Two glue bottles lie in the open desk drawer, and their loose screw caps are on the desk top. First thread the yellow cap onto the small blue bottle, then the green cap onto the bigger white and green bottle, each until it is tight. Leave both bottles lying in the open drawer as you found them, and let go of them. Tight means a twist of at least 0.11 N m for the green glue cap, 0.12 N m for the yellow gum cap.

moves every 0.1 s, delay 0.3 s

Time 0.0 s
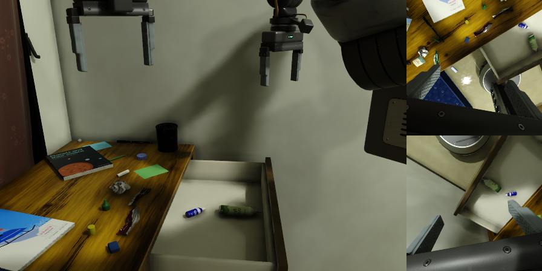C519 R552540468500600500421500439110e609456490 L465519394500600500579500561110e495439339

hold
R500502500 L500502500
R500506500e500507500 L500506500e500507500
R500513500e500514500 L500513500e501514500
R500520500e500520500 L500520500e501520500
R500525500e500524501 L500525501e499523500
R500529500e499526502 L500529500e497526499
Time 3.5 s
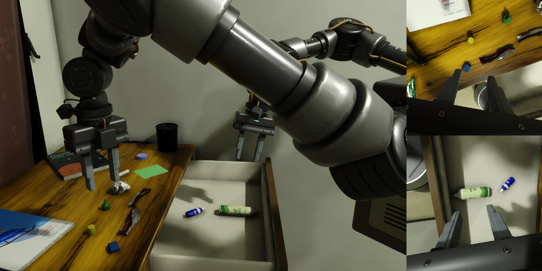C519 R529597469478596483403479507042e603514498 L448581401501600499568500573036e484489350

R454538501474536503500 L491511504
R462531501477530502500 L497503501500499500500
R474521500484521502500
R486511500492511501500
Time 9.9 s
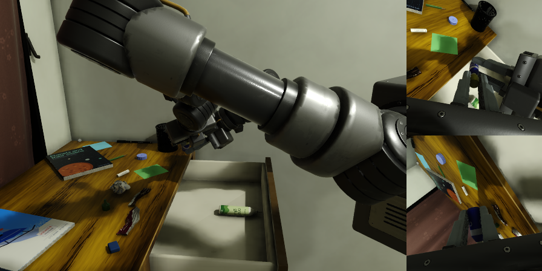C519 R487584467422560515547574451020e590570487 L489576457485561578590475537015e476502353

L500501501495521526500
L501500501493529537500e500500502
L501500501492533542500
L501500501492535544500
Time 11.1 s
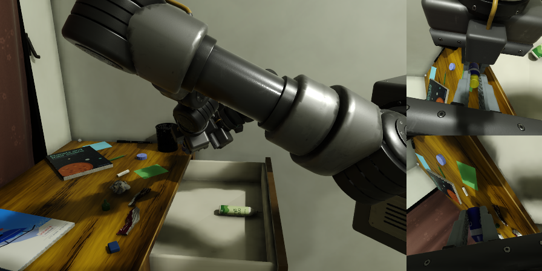C519 R487584468422560516547573451020e590570487 L490577459486561578530577444015e476501356

L500500501492535545500
L500500501492535544500
L500500501492535545500
L500500500492535544500
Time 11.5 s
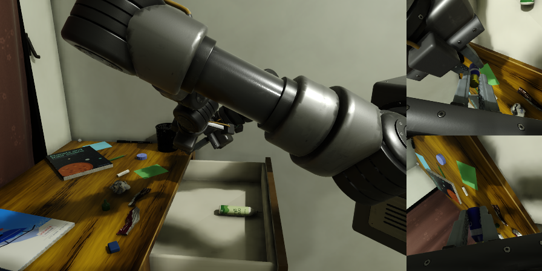C519 R487584467422560516547573451020e590570487 L489577458486561578454565440015e476501355

L500500500492536545500
L500499501492536545500
L500500501492535545500
L500499501492535544500
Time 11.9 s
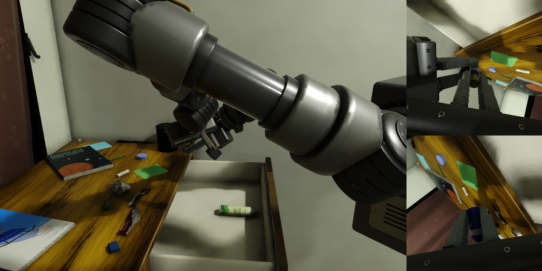C519 R487584467422560516547574451020e590570487 L489577458485561578405514471015e477500356

L500499500492535544500
L500499500492536544500
L501500501492535544500
L501500501492536545500e500500500
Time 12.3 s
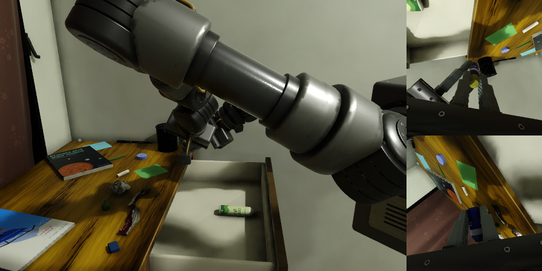C519 R487584467422560516547574451020e590570487 L489577458485561578413454520015e477499356

L501500501492535544500
L500500500493529536500
L500499500494522528500
L500499500496515519500
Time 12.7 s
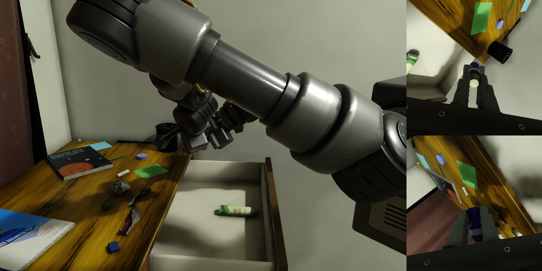C519 R487584467421560516546574451020e590570487 L489577459486561578473422556015e478498357

L500499500498509513500
L500500500499506508500
L500500500499504505500
hold
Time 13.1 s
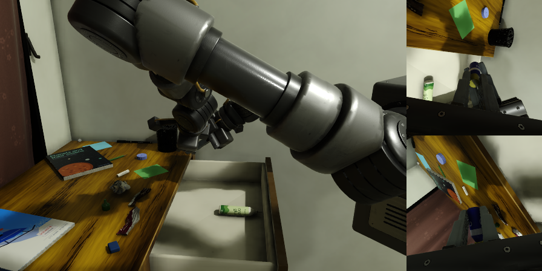C519 R487584467421560516546574451020e590570487 L489577458486561578518424563015e478497357

R501500500501499499500 L500500500500501502500
hold
hold
L500499500500500500521
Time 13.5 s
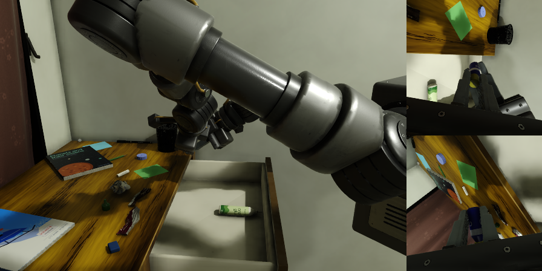C519 R487584467421560516546574451020e590570487 L489577458486561578525426563015e478497357

hold
hold
L500500500
L500500499
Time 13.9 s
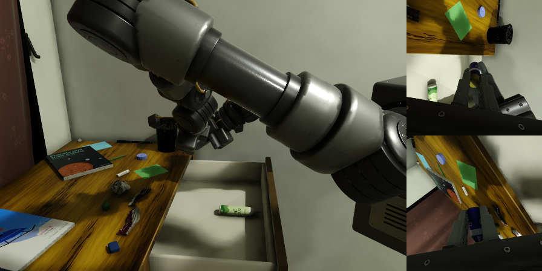C519 R487584467422560516547574451020e590570487 L489577458486561578525426562018e478498357

L501497495
R500500500 L501493490499499498504
R501503499504495499500 L495492482498493492500
R501507499509488496500 L487495477497486484500
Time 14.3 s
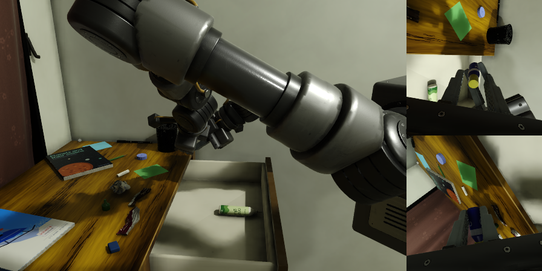C519 R487584467422560516547574452020e590570487 L489577458486561578525426562036e478498357

R502512498518478493500 L475505476494477475500
R503518497525469491500 L465513477492469468500e499502486
R503522498529463491500 L460518478491463465500
R504523497530459491500 L458519479491460465500
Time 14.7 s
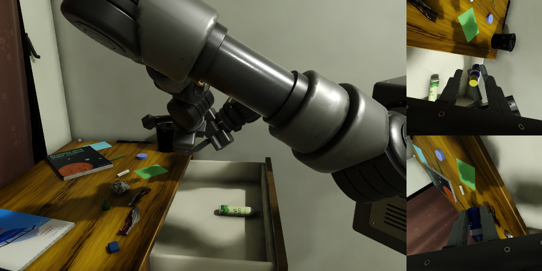C519 R488586467422562512554576464020e591569488 L486575451485565574505426567040e479495350

R504522497531457493500 L458518479491458468500
R505522497530456495500 L459518478491457471500
R505522497528456497500 L459518478491455473500
R505522497527455499500 L459518478490453475500
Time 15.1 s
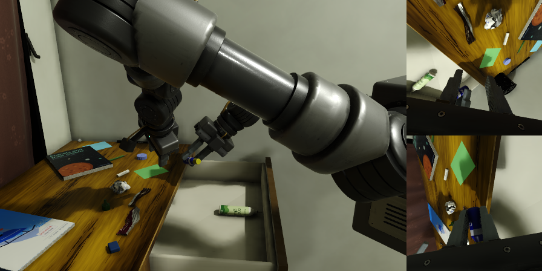C519 R489595465428569499566570528020e593563492 L470582442487581558439447560040e479497346

R504522497526454501500 L460518479490452478500
R504522497526453502500 L462517480490454482500
R505522496525453504500 L469514483492462487500e495511520
R505522496523454506500 L477509487494472491500e496510515
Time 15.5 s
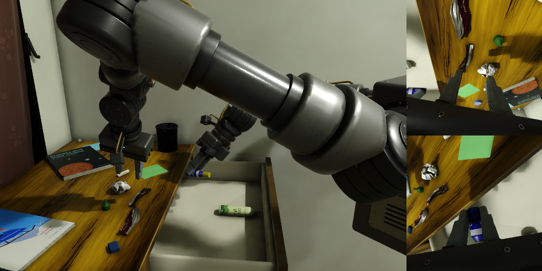C519 R491604464435575485532545584020e593558495 L453589433489592538402483511040e477498351

R503524498519458507500 L487505493496483495500
R501527498515466506500 L495501498
R498534499510478504500
R495538500505489502500
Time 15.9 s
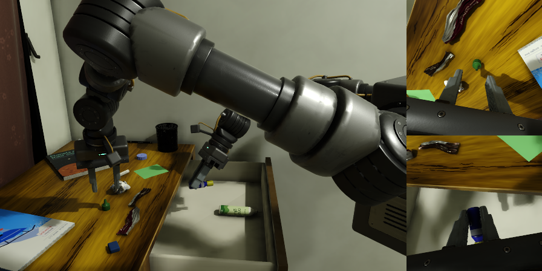C519 R492613463445578471470513594020e592553493 L441594427491597523407500464040e476502358

R494536500
R495531501
R497522501
R498514500
